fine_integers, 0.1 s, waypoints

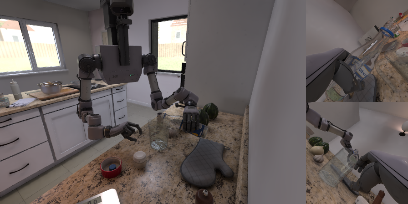R 432 -75 1048, 55 64 -54, 19 53 83, 37, tips 15 20 124, 23 73 125, 5 73 126, -11 41 66, -27 37 59. L 586 125 1100, 40 -39 -83, -57 60 -56, 39, tips 16 -16 123, 23 -70 124, 5 -71 125, -14 -78 122, -35 -82 109. Base. Camera 1023 -336 1467, -81 49 -33, 52 85 0
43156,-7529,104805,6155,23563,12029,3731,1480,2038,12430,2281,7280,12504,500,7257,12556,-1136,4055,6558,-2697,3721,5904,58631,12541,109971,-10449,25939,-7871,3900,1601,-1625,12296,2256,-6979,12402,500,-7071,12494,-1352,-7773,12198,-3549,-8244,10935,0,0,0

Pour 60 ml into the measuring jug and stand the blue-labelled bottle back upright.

43204,-7536,104824,6152,23561,12028,3785,1469,2037,12425,2318,7205,12499,500,7261,12552,-1155,4053,6568,-2724,3715,5914,58515,12414,109965,-10835,26260,-8188,2380,1722,-4786,11527,2163,-5268,11957,500,-6107,12188,-1358,-7404,12157,-3349,-8044,10935,2,-2,-3
